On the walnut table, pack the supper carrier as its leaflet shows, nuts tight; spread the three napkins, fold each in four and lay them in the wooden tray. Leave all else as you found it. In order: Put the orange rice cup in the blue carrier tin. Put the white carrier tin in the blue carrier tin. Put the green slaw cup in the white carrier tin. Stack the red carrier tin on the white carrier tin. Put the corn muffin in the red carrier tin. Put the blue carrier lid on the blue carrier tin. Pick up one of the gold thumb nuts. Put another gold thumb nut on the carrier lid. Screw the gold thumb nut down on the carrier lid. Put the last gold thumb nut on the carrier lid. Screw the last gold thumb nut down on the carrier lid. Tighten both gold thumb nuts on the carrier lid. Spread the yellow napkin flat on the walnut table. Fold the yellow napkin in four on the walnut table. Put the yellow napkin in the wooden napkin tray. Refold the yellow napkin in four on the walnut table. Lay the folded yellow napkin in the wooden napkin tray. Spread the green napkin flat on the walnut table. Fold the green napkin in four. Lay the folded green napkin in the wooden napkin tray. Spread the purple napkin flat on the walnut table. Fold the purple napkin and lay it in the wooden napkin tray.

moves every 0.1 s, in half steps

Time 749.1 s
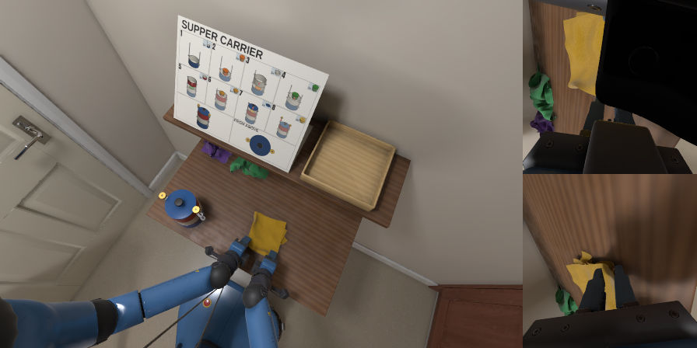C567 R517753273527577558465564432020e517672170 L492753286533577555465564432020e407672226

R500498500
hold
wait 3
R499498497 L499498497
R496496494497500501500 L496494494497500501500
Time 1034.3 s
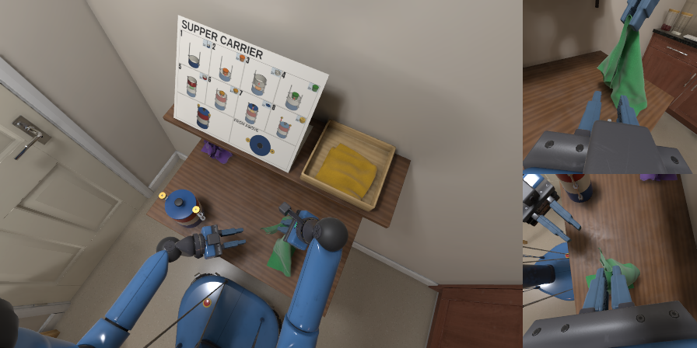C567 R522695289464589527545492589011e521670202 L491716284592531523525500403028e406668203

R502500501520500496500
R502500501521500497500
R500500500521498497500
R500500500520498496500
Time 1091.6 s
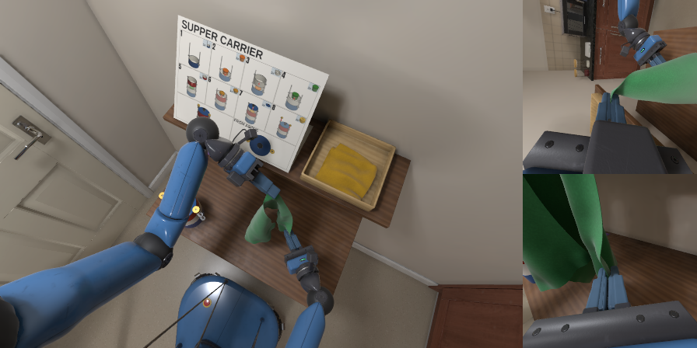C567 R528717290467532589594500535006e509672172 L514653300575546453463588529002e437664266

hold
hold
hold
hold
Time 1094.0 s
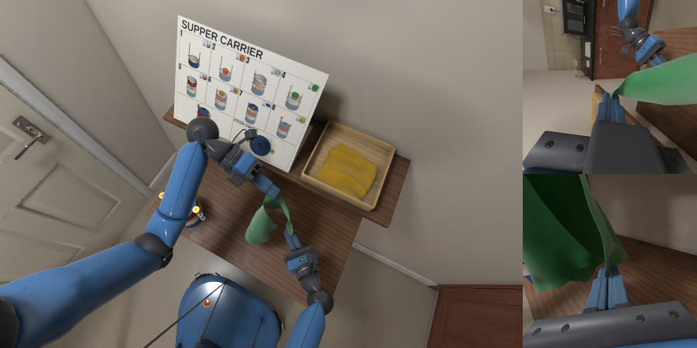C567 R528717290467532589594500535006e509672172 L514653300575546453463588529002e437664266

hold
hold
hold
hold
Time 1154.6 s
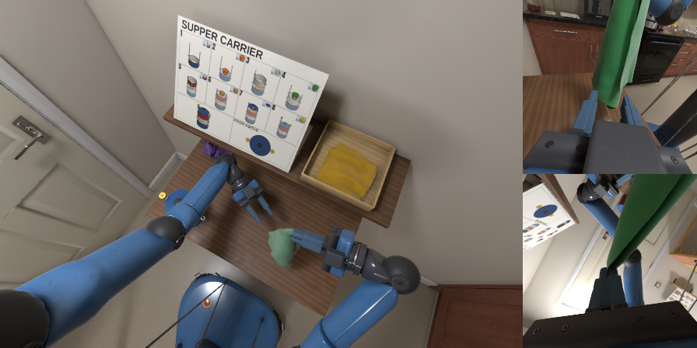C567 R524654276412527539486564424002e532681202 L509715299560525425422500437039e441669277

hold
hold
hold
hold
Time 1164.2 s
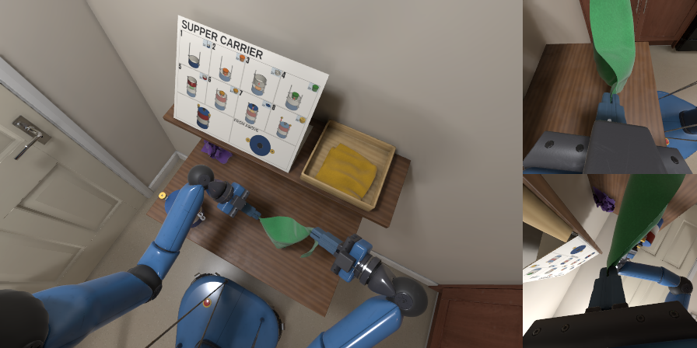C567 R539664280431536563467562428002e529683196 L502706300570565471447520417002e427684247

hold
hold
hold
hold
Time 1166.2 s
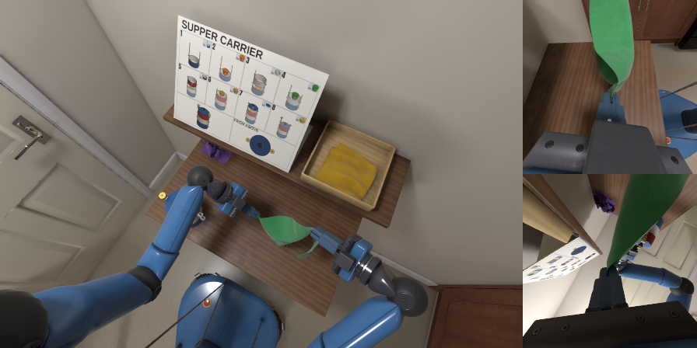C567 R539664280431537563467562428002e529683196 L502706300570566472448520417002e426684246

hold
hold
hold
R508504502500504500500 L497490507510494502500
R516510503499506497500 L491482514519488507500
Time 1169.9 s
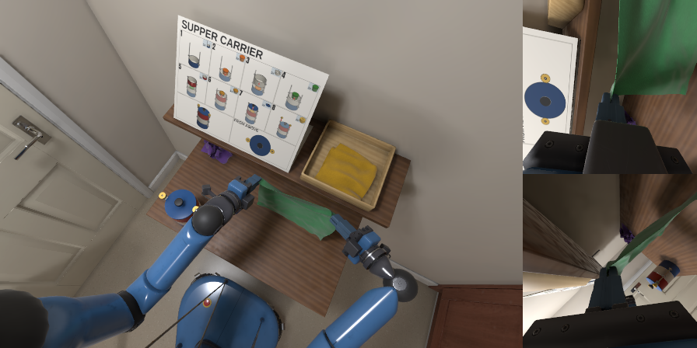C567 R559685295448533579473582449002e531683196 L502686325552550570477586455002e419685231

hold
hold
hold
hold
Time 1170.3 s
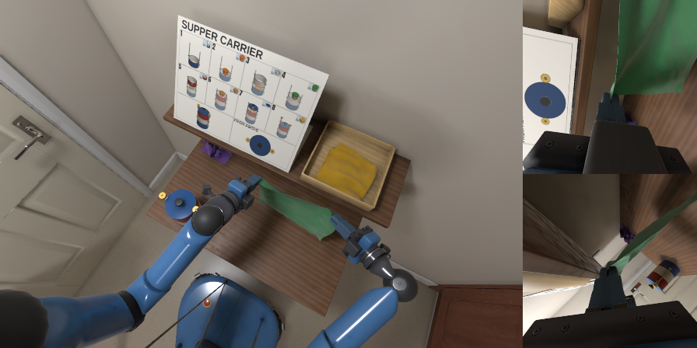C567 R559685294448533579473582449002e531683196 L502686325552550570477586455002e419685231

hold
hold
hold
hold
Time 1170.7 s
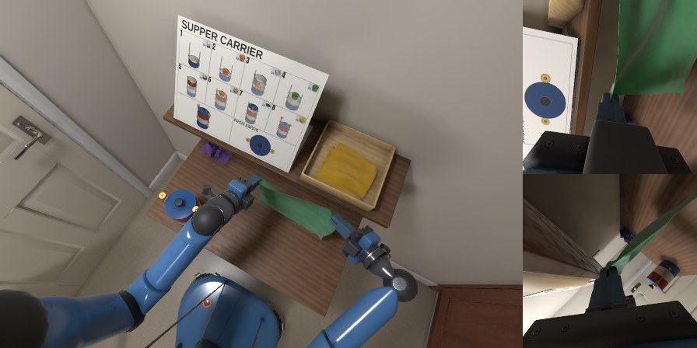C567 R559685295448533579473582449002e531683196 L502686325552550570477586455002e419685231

hold
hold
hold
hold
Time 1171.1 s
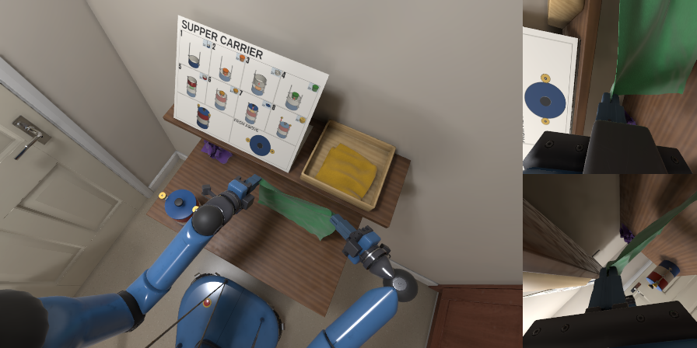C567 R559685295448533579473582449002e531683196 L502686325552550570477586455002e419685231

hold
hold
hold
hold
hold
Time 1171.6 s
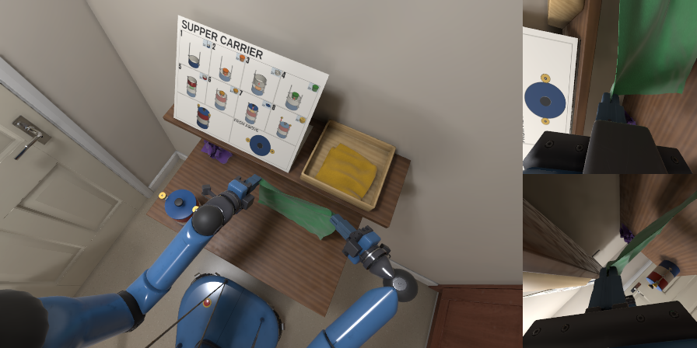C567 R559685295448533579473582449002e531683196 L502686325552550570477586455002e419685231

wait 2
R500498500 L499498502
R500496500 L499496502
R499494502 L499494502503500499500
R499492502 L500492504
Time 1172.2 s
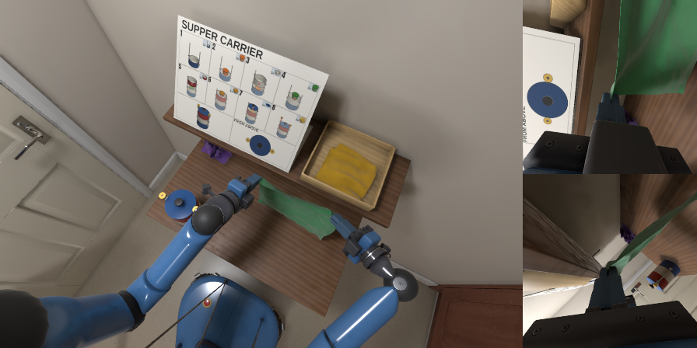C567 R559685295448533579473582449002e531683196 L501685325552549570478587456002e419685231

R499490502501502498500 L500490504503500499500
R499488502 L500488504503500499500
R499490502498502499500 L497490505503500499500
R499492502498502499500 L497492505503500499500
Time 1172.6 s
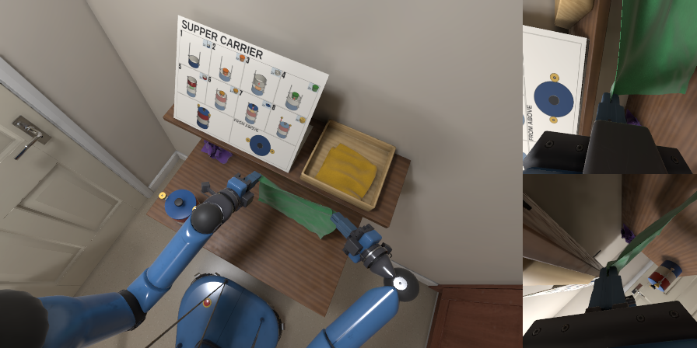C567 R559682295450534580473581448002e531683196 L501683326552547571478588457002e419685232

R498496504501502498500 L498496504
R498502504 L498502504501500498500
R499508502 L498508504
R499510502 L499510502
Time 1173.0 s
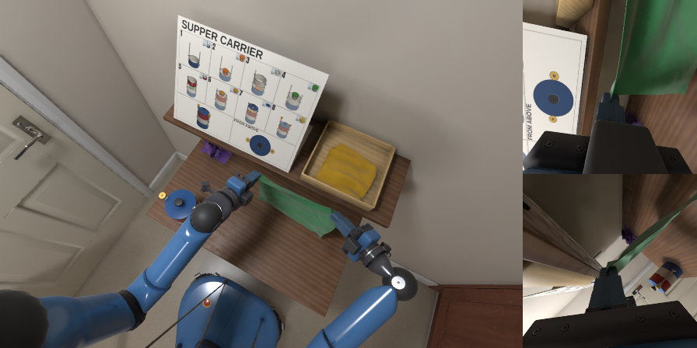C567 R559683296450534580474582449002e531683196 L501683327553546571479588458002e419685231

R497510501 L497512501
R497512501498500499500 L496512500
R495518496497500501500 L494516495499500502500
R493522492497498501500 L492522489
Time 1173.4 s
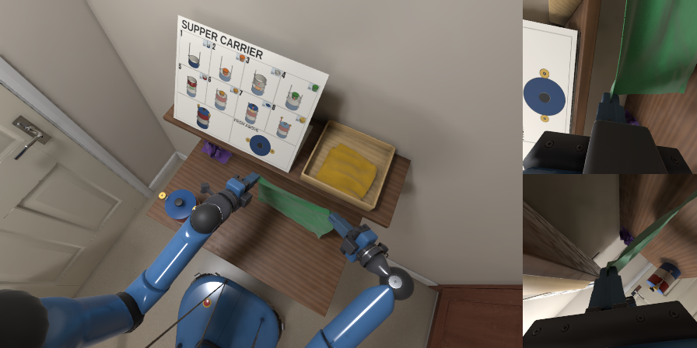C567 R558687296450535579473581448002e530683196 L500687327552547571478588458002e418685230

R491526487497496501500 L492526485497500501500
R489530482496494503500 L490530480495500502500
R487534476495494502500 L485532475495500502500
R484534473493492501500 L484534473494500504500
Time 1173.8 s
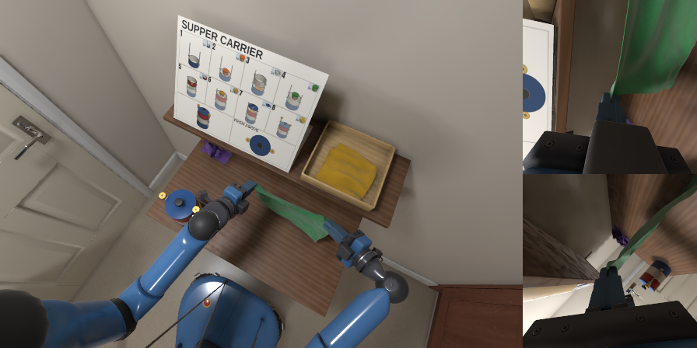C567 R555694291446536576475579444002e528684194 L497694322552551569477586454002e414685226

R482534467493492501500 L482536467494500504500
R481538465492492503500 L481538465494498504500
R481538465490490502500 L481540465494498504500
R481538465491490500500 L482540463493500506500
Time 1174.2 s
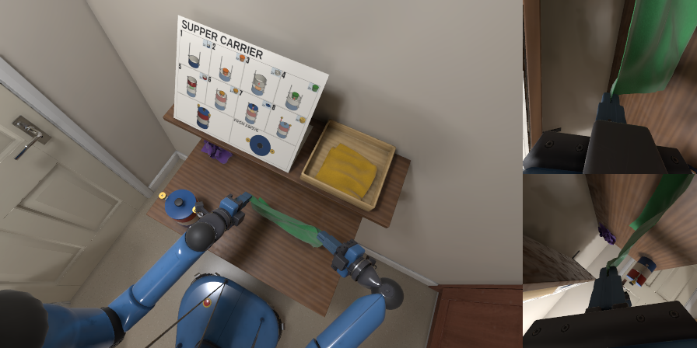C567 R551702284441540570478575438002e526684191 L493703314549555567475583450002e409684221

R481538465491490500500 L481540465493500506500
R481538465492490503500 L481538465494500504500
R483538466492490503500 L481538465494498504500
R481538465490490502500 L481538465494498504500
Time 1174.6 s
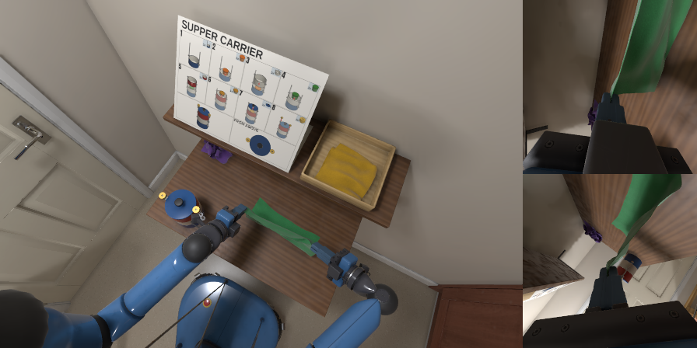C567 R547711276435543563481571432002e523685189 L489711307547560565472580446002e403683217

R481538465491490500500 L482540463493500506500
R481538465491490500500 L482540463493500506500
R481538465491490500500 L481538465494498504500
R482534467493492501500 L482536467494498504500
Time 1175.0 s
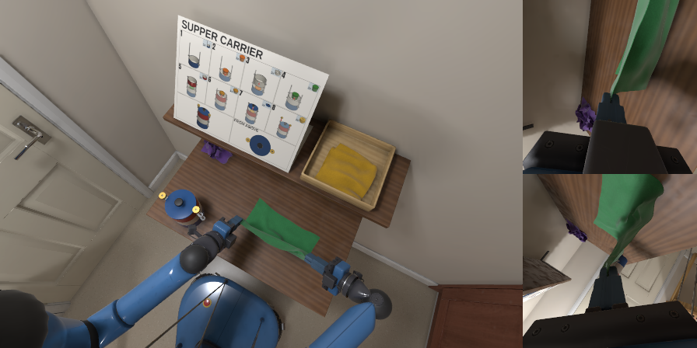C567 R543719268431547555486566426002e521685187 L485720299544565562470576442002e397681214

R490522480495494502500 L490522480
L496506494
hold
hold
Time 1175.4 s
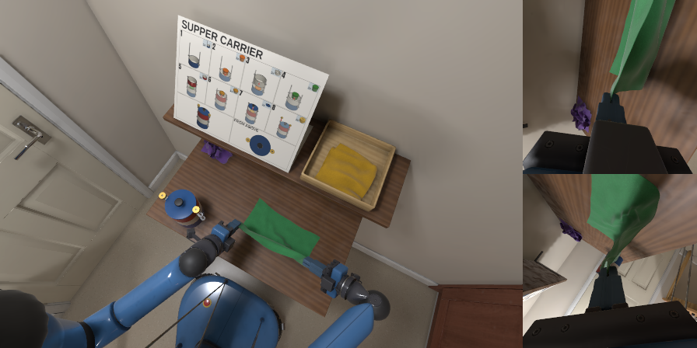C567 R542721267429547553487565425002e521685187 L484722297544566561470575441002e395680213

hold
hold
hold
hold
hold
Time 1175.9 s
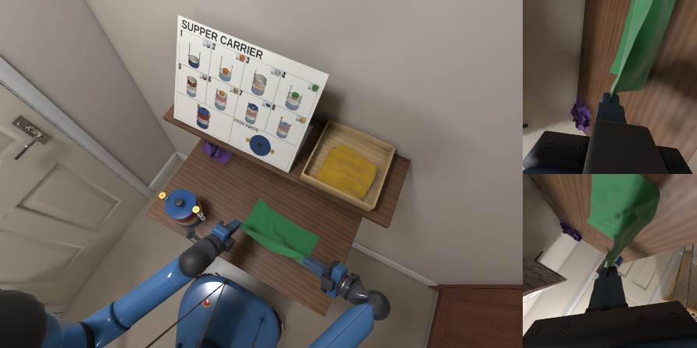C567 R542721267429547553487565425002e521685187 L484722297544566561470575441002e395680213

R492514485496496498500 L493516486497500501500
R485530471495492497500 L485530471496500503500
R483536466495490497500 L481536465498498504500
R482534467493490497500 L483534466498498504500
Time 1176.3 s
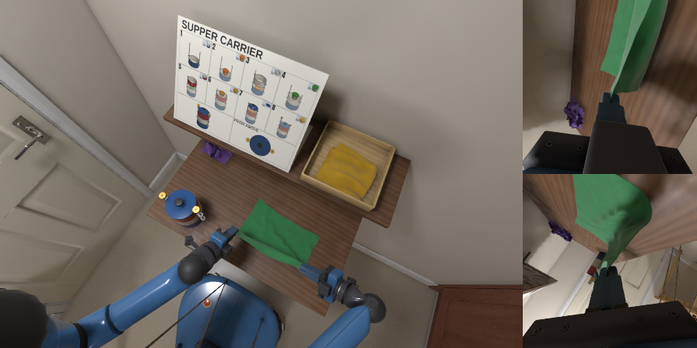C567 R539727261427550547492562422002e519685185 L481728291542568561469573440002e391679212

R482532467493490497500 L483534466
R482534467493490497500 L484534468497500501500
R482534467493490497500 L484536468496498503500
R482534467493488497500 L484534468496498503500
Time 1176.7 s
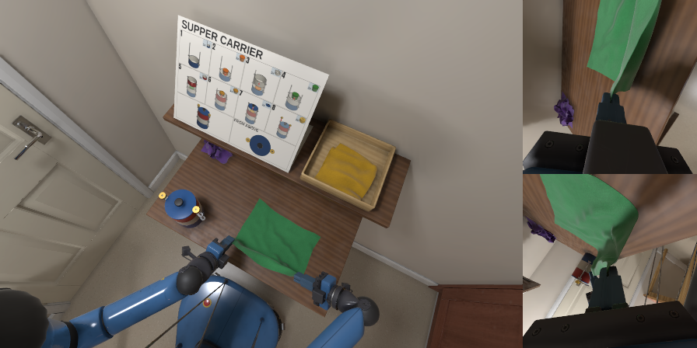C567 R535735253425554539500558419002e517685184 L478736284540569560468572438002e385677213

R482534467493488497500 L482534467498498504500
R484532468493490497500 L482534467498498504500
R484532468494490495500 L484534468
R484532468494490495500 L484534468496500503500
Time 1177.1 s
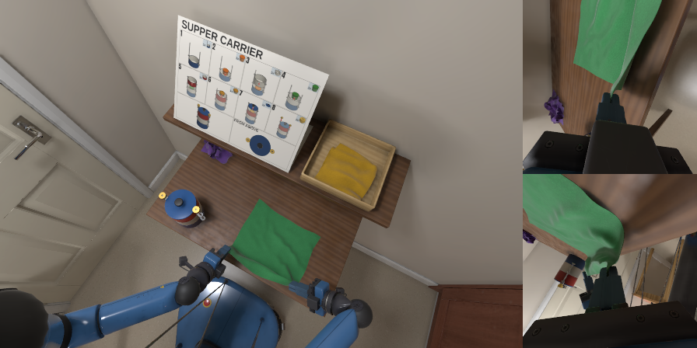C567 R532742246424558530508554416002e516685182 L474743277538571560467571437002e381676217

R485532471495490497500 L483534470
R486528474495492497500 L486530474496498503500
R490524480496494498500 L490524478
R492520483496494498500 L492520483
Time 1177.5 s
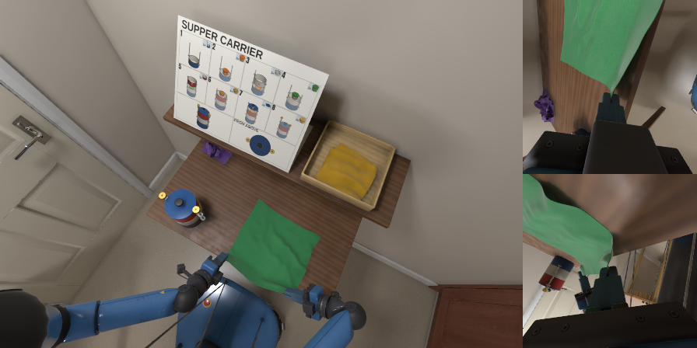C567 R529748241423560524514551415002e514685181 L471750271537572559467569435002e378675222

R493518486499494497500 L493520486498500504500
R493518488499494497500 L495518487
R494518489 L494518489496498503500
R496514489498496499500 L494516489
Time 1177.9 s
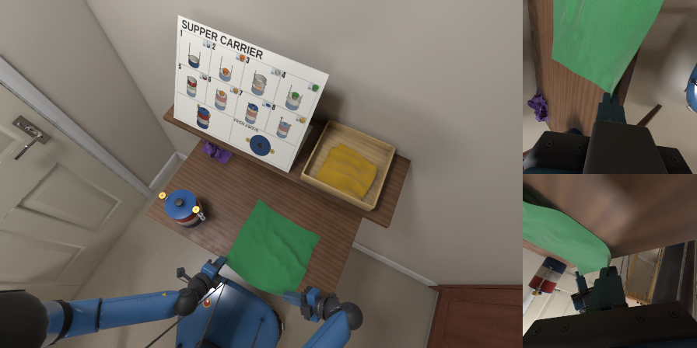C567 R528752238423561520517550415002e514685181 L470754269535574558466567434002e378676225

R495510491 L495512491
R496506494 L496508494
R499504497
hold
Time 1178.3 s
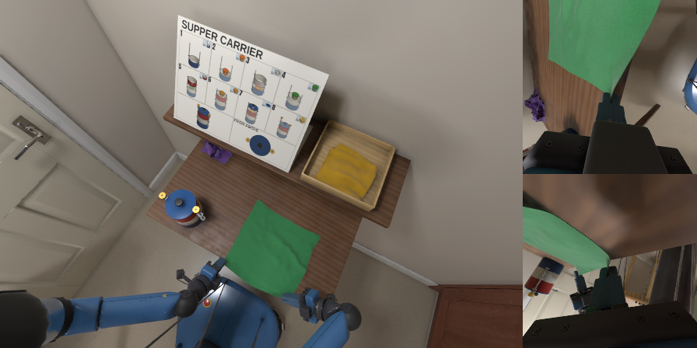C567 R527753237423561519518550415002e514685181 L469755268535574558466567434002e378676227

hold
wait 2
R500500500501500498510 L500500500499500502510
R498500499501500498506 L501500498499498502505
R498500499500498500508 L499500497499498502508
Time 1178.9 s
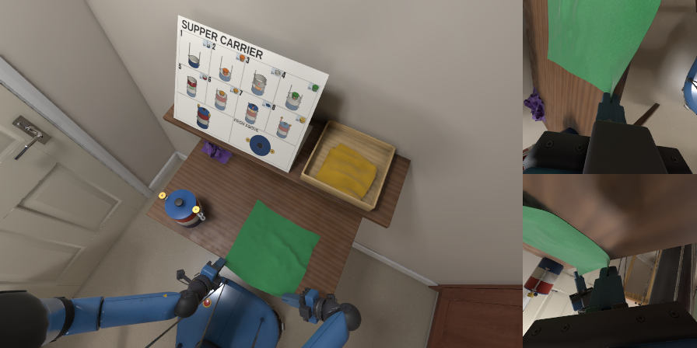C567 R527753237424562519519550415002e514685181 L469755267533575558466567433002e378676227

L499500497498498504500
R502498501500500500507 L498500499498498504511
L500500500498498504500
L500498500496500503506
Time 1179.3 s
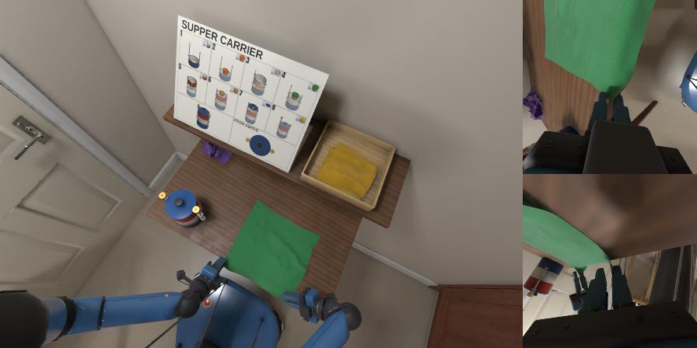C567 R527753237423562519519550415013e514685181 L469755267531576557465565432015e379676227

R504496497 L499498497496500503500
R508494497 L497498496494500504500
R510492498 L495498497491500505500
R510492498500500500503 L492496498490498507500
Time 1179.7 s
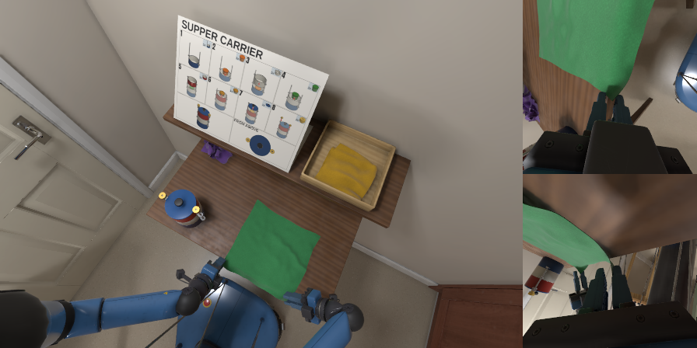C567 R528752237423562519519550415013e514685181 L468755267529580553463561429015e379676225

R511490496 L491494496488498507500
R512490497 L490494493488500507503
R512490497 L487494494488500507500
R510490498 L487494494486500507504
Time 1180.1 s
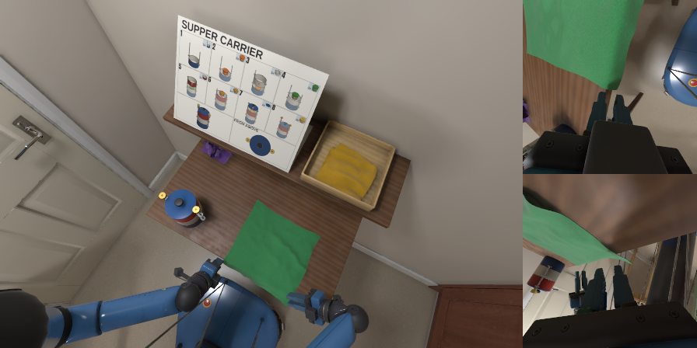C567 R531750236424562519519550415016e515685182 L466754266523586545460550423015e379676221

R510488498500502500500 L487492494486500507500
R510486498500504500500 L488492492485500508506
R507480499500508500500 L490490493485500508500
R504476500500510500504 L493486497486500507503
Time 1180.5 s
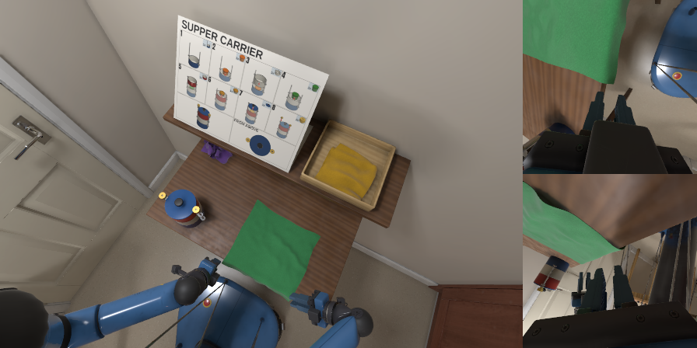C567 R533747236424562522516550415016e514685181 L464752264519591536458540419021e381676217

R504474500500512500500 L496480500486500507500
R506474501499512502506 L497478501486500507503
R505474503499512502500 L499474502488500507500
R505476503500512500500 L500472504488502507503
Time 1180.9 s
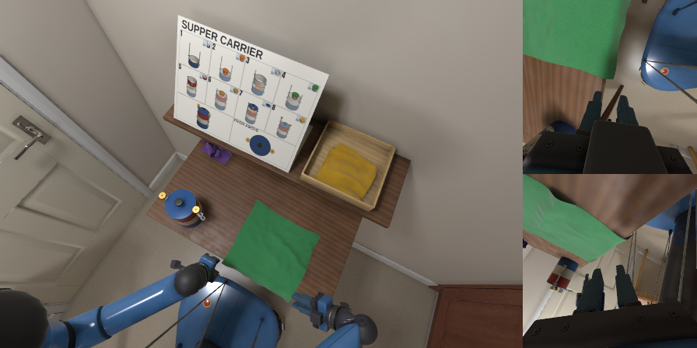C567 R534740236427562529507549413022e511685180 L463746264513596525456528415030e384677214

R504484502500508500500 L502476505489500506500
R502490501500506500500 L501480503491500505500
L501484503494500504500
R500498500 L499490502495500502500
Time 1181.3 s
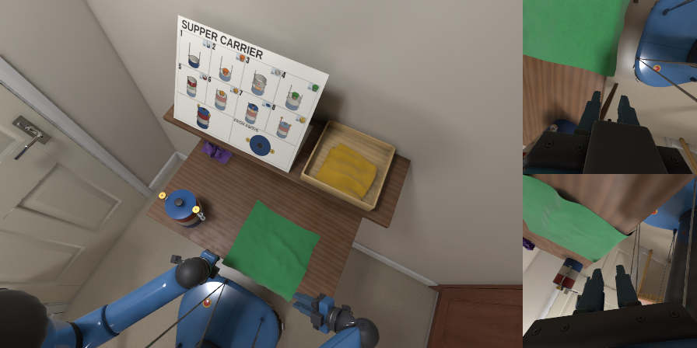C567 R535739236428562532504549413022e509685179 L463742265511598519455521413030e389678213

hold
hold
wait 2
R499500502498502499500 L501494503
R498498504496506498500 L502488505502500496500
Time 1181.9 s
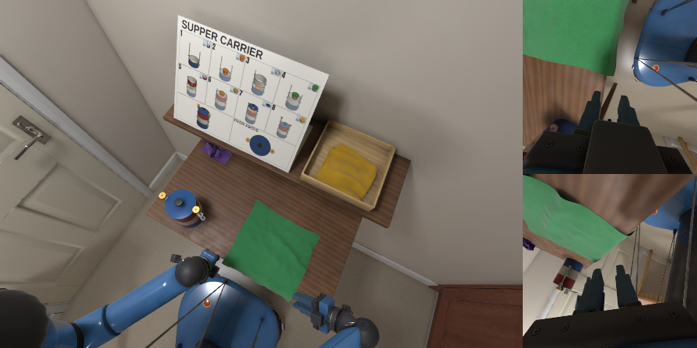C567 R535739236428562532504549413022e509685179 L463742265510598518455521413030e389679212

R497498507493512497500 L504480511505502494500
R496498509488516492500 L505470513507502490500
R496496514486518491500 L505462518506502487500
R495496515485522491500 L506456520507504486500
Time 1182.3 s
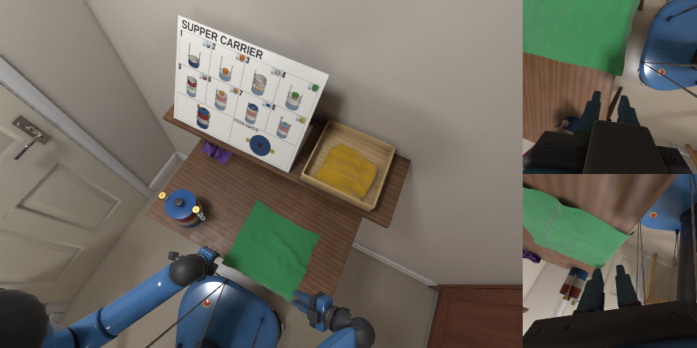C567 R534738239435568535496542409022e506685176 L464735268518596522455527415030e389678209

R495496515483524490500 L510454522508504484500
R494496513483524490500 L510454522508504484500
R496496514485524491500 L507454523509504485500
R495496515485524491500 L508454521509502485500
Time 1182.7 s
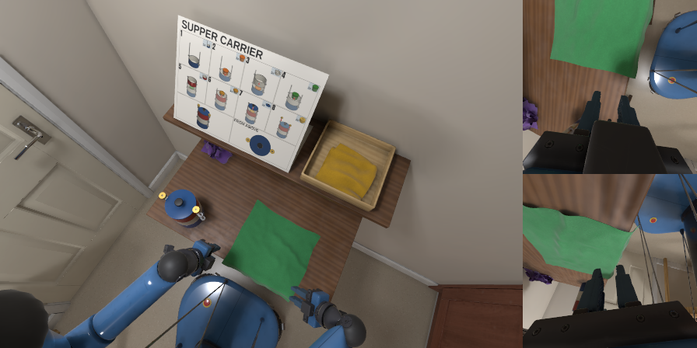C567 R533737242447577536481531407022e502684171 L466725273530592527457538418030e389676204

R495496515483524490500 L507454523507504486500
R496496514482524492500 L504454524507506486500
R496496514484524492500 L503458528506506483500
R494496513485522491500 L500462529504506482500
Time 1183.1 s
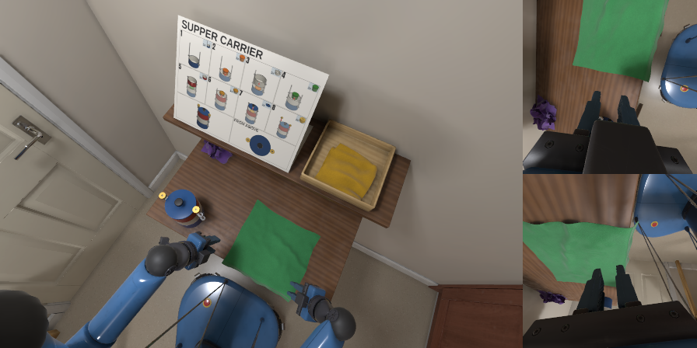C567 R532737245460585534466520408022e501683167 L467715279541586530459547422030e394676199

R495496511483522490500 L496464531501508483500
R497496512483524490500 L494464532500510482500
R496496514485524491500 L493464534500510482500
R494496513486524493500 L493464534499510484500
